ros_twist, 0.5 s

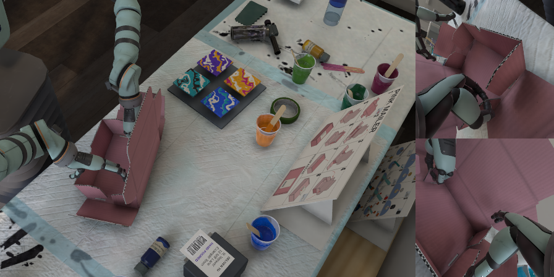R 447 -158 96, 13 -9 -99, 97 23 11, 81, tips 13 -31 89, 18 110 90, 3 111 91. L 476 49 38, 24 26 -93, -12 96 24, 0, tips 15 -30 90, 16 -42 90, 6 -38 53. Base. Camera 818 -623 1089, -11 56 -82, 96 26 5

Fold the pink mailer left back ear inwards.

right_twist: {linear: {x: -0.019, y: -0.025, z: 0.007}, angular: {x: 0.01, y: -0.10, z: -0.54}}
right_gripper: {position: 0.081}
right_thumb: {thumb_x: 0.000, thumb_y: 0.000, thumb_z: 0.000}
right_index: {index_x: 0.000, index_y: 0.000, index_z: 0.000}
right_middle: {middle_x: 0.000, middle_y: 0.000, middle_z: 0.000}
left_twist: {linear: {x: 0.000, y: 0.000, z: 0.000}, angular: {x: 0.00, y: 0.00, z: 0.00}}
left_gripper: {position: 0.000}
left_thumb: {thumb_x: 0.000, thumb_y: 0.000, thumb_z: 0.000}
left_index: {index_x: 0.000, index_y: 0.000, index_z: 0.000}
left_middle: {middle_x: 0.000, middle_y: 0.000, middle_z: 0.000}
cmd_vel: {linear: {x: 0.000, y: 0.000}, angular: {z: 0.000}}
